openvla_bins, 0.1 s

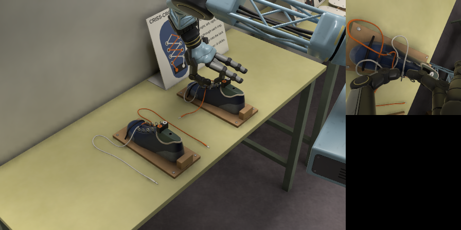R 153 -122 1709, 43 76 49, 83 -11 -55, 13, tips 0 -19 158, 30 124 157, 0 17 160, -30 124 157. Base. Camera 1087, -2 -77 -63

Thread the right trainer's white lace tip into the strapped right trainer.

128 128 128 128 128 128 21 128 128 128 128 128 128 128 127 128 128 128 128 128 128 128
